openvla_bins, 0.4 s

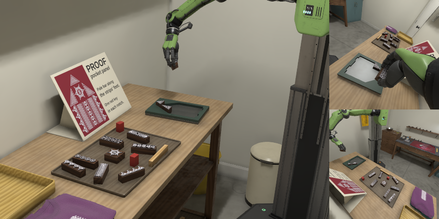R 46 -229 2200, 12 94 32, -37 34 -87, 37, tips 15 21 124, 24 72 125, 6 75 125, -10 42 56. Base. Camera 854, 3 -92 -39

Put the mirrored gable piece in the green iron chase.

128 138 130 133 142 131 61 128 128 128 128 128 128 128 128 128 128 128 128 128 128 128
